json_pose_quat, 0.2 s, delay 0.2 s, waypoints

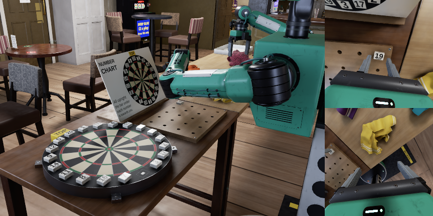R 392 -478 252, -1 0 -100, -48 -88 0, 110. L 598 -215 46, 0 0 -100, -10 -100 0, 46. Base. Camera -64 1085 545, 47 -80 -37, -86 -52 2
{"right": {"position": [0.392, -0.478, 0.252], "rotation": [0.000, -0.969, 0.247, 0.003], "gripper": 0.110}, "left": {"position": [0.598, -0.215, 0.046], "rotation": [0.002, -0.999, 0.050, 0.002], "gripper": 0.046}, "base": [0.000, 0.000, 0.000]}

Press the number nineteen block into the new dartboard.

{"right": {"position": [0.392, -0.479, 0.252]}, "left": {"position": [0.598, -0.215, 0.036], "rotation": [0.002, -0.999, 0.051, 0.001]}}
